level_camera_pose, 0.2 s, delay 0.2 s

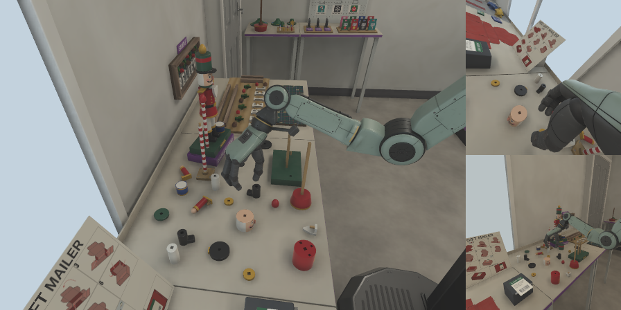R 21 601 660, 4 100 -7, -89 0 -45, 46, tips 20 23 149, 30 87 150, 8 88 150, -13 48 80. Base. Camera 739, -2 61 80, 100 3 0
R505650415504600493411500455046t500500500i500500500m500500500r500500500 B500500500

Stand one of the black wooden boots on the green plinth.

R513664430502600497421500439042t500502500m500499500r500501500
